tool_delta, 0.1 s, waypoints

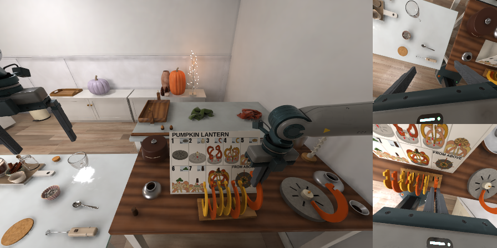R 251 440 273, 0 100 0, 100 0 7, 5. L -443 285 311, 0 100 0, 91 0 41, 128. Base. Camera 636, 0 56 83, 100 0 0

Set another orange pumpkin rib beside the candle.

R522566428500500465495 L500501500500500501500 B500500500
